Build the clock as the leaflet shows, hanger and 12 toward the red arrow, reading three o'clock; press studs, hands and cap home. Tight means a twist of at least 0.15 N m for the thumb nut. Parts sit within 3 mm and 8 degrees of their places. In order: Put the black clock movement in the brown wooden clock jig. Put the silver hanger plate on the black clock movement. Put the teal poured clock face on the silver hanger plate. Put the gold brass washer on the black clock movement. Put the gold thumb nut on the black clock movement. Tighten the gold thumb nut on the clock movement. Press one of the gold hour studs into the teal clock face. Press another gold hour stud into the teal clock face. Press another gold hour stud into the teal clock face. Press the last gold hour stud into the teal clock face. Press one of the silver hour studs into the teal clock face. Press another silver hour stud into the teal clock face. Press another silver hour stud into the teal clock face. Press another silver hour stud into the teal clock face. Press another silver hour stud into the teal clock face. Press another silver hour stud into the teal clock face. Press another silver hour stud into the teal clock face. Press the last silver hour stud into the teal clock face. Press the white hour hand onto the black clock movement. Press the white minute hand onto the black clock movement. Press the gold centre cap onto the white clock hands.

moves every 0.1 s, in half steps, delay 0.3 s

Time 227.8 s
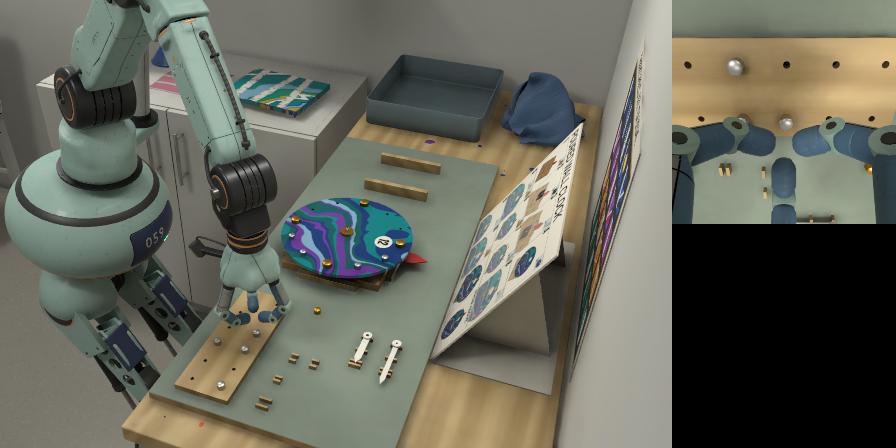C536 R469696454500600500578500563015t500485632i513508632m486508632e431574507

R504534501
R503538500
R500532500
R500522500
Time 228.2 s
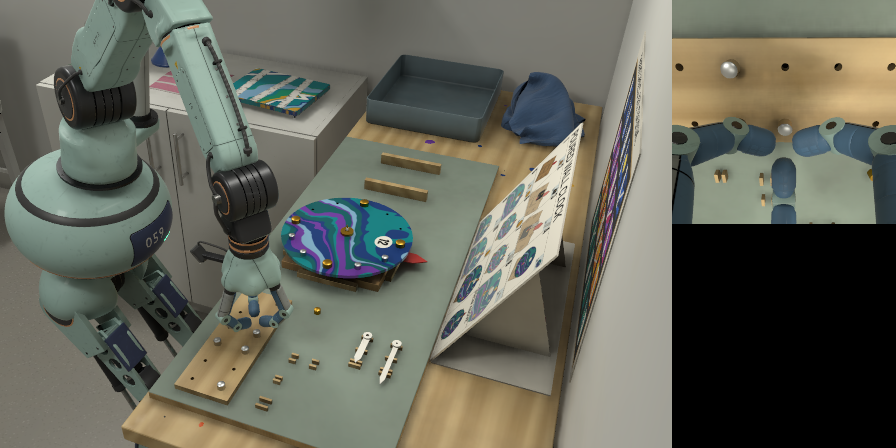C536 R469700455500600500578500563015t500485632i513508632m486508632e433577505

R500510500
hold
hold
Rt500505500i496498500m504498500
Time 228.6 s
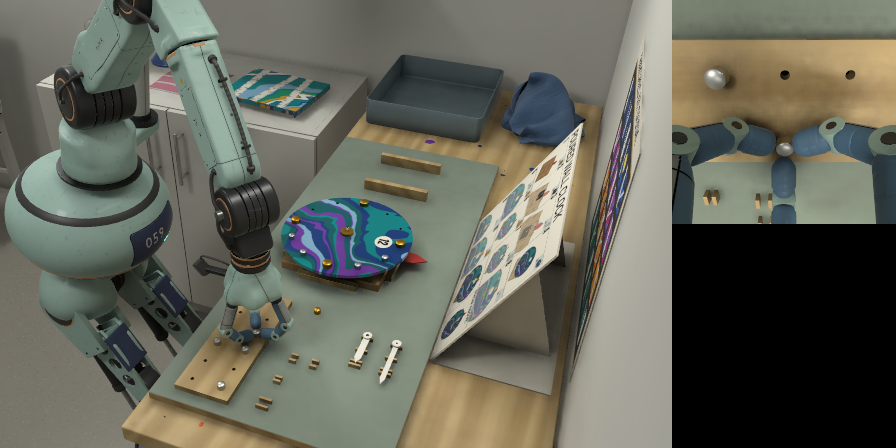C536 R469705455500600500578500563015t500485632i513508632m486508632e434579503

hold
Ri496498500m504498500
Rt500499500i501500500m504498500
Rt500501499i499499499m501499499
Rt500503498i496497497m504498497
